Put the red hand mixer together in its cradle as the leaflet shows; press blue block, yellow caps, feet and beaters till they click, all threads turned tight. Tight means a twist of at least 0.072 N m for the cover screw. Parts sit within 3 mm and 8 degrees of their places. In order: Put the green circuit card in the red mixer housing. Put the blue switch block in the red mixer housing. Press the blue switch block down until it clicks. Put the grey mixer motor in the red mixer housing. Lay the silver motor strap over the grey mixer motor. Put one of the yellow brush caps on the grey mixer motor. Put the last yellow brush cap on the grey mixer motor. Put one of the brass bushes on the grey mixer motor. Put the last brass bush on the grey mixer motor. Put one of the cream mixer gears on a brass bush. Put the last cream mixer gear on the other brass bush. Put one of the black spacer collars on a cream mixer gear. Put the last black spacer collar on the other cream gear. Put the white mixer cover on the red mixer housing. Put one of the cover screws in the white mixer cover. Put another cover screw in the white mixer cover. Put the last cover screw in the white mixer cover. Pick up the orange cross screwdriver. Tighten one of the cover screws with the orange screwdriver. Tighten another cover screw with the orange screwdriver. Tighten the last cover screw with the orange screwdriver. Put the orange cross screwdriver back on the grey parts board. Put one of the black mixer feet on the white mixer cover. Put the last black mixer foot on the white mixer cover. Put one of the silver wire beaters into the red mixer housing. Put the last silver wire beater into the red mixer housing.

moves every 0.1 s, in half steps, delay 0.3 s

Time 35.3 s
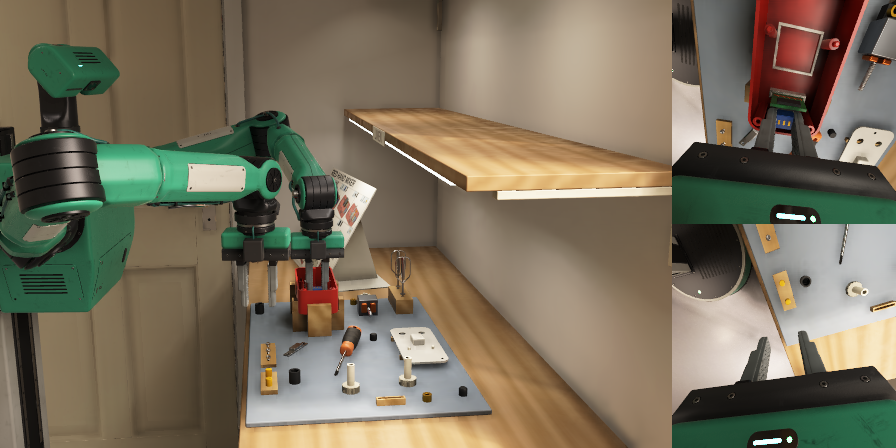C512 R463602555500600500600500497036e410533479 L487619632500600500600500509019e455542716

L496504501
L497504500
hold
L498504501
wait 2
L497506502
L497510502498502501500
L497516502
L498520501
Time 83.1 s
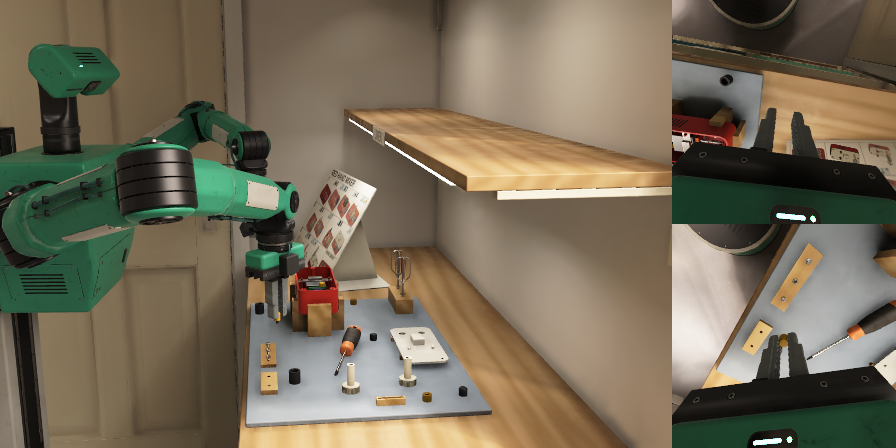C512 R469613587500600499563501577011e439536503 L447602694500600500491500600020e401539775

R523482604e546492600
R522488607e543498602
R522494607e538502601
R523502604e532508600
R522508600503500500500e528516598
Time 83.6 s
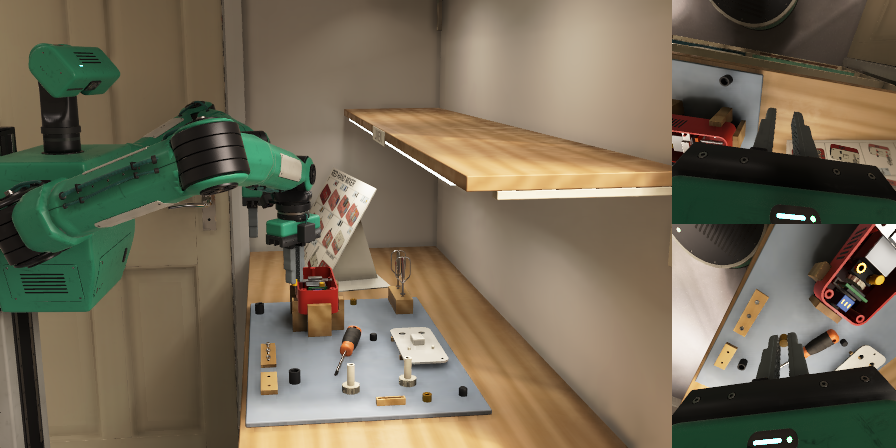C512 R476607616500600499563501577011e452532529 L447602695500600500491500600020e401539775

R518516580
R513524560
R508536531
R501540509
R499526498
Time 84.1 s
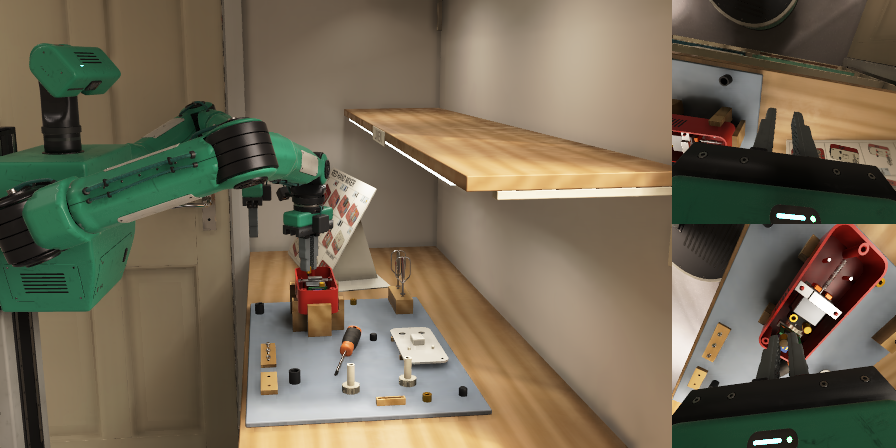C512 R482611640499600500563501577011e459536552 L447602695500600500491500600020e401539775

hold
hold
R497498500
hold
R496500498
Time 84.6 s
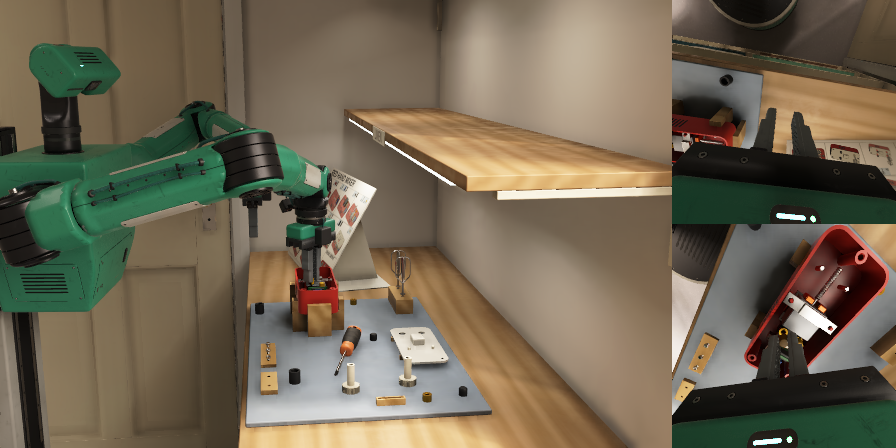C512 R483617642500600500563500577011e460539554 L447602695500600500491500600020e401539775

R493500500
R493500500
R496502501
R499504498
R500504497
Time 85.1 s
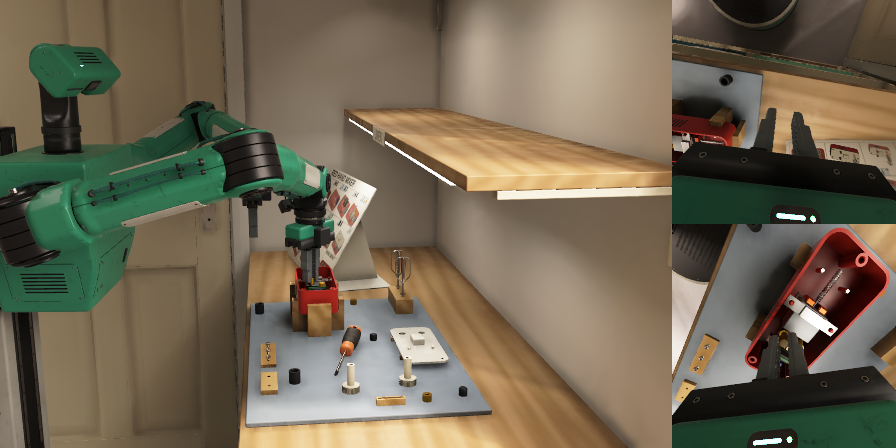C512 R482617642500600500563500577011e460539555 L447602695500600500491500600020e401539775

R499502496
R498502497
R498504497
R499506498
R499508498
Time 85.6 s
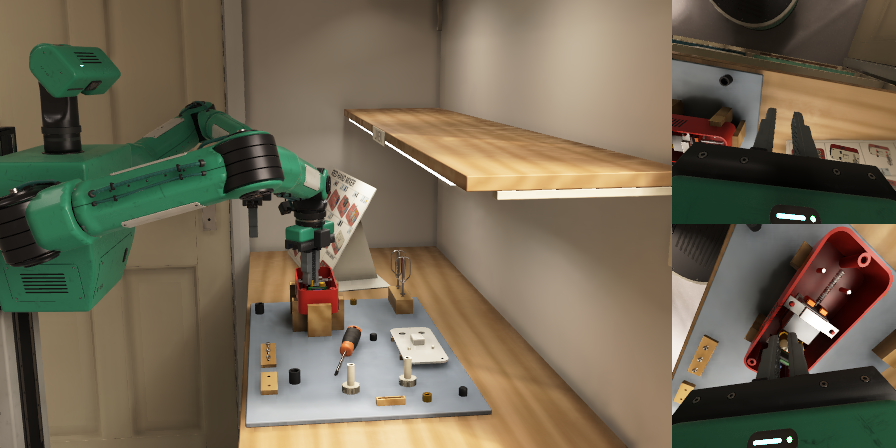C512 R482618642500600500563500577011e460540555 L447602695500600500491500600020e401539775

R497508500
R496508498
R496512498
hold
R497512500
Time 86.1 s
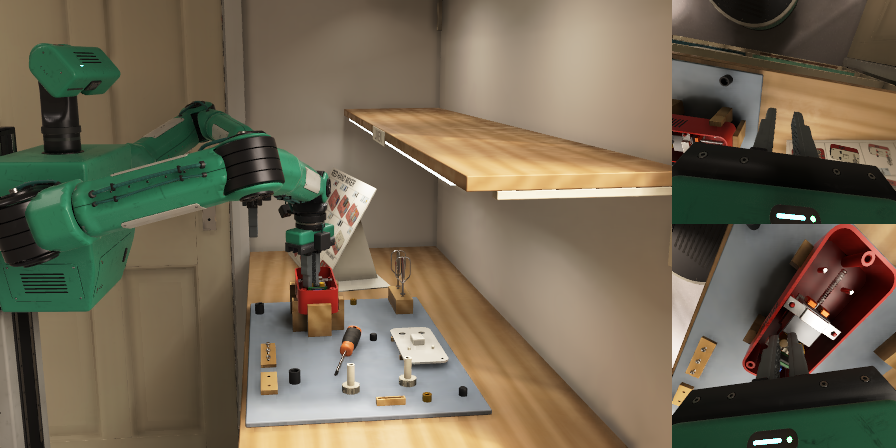C512 R482620642500600500563500577011e460541555 L447602695500600500491500600020e401539775

hold
hold
R497506500 L498498531
R497500500500500500510 L498498563
R496500501500500500507 L497498571
R497496500500500500513 L497496561500500500500
